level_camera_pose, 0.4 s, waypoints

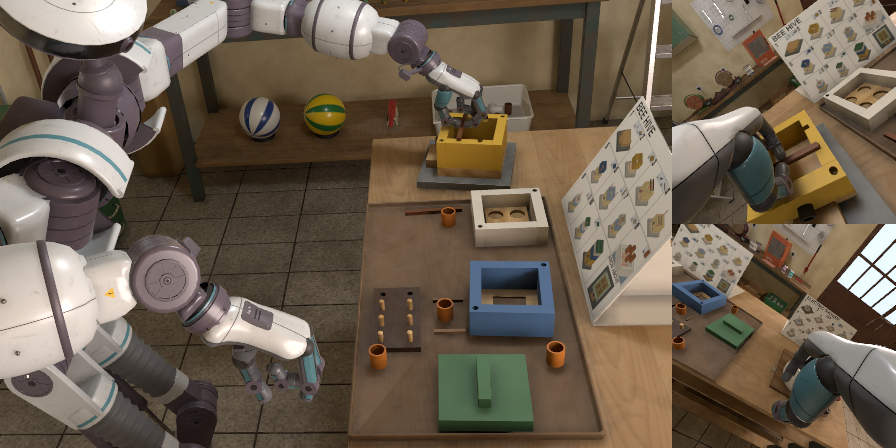R -148 773 732, -1 100 0, 100 1 -9, 21, tips 21 29 153, 23 86 155, 9 55 93. L 219 937 1716, 6 100 -1, -98 6 21, 0, tips 24 -44 132, 27 -69 135, 9 -55 79. Base. Camera 1054, -6 57 82, 99 10 0
R463693433499600500600501491021t500500500i500500500m500500500 L555734679506600499402506521000t500500500i500500500m500500500 B500500500

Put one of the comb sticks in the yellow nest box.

L555735679505600500402505521000t501496498i501504498
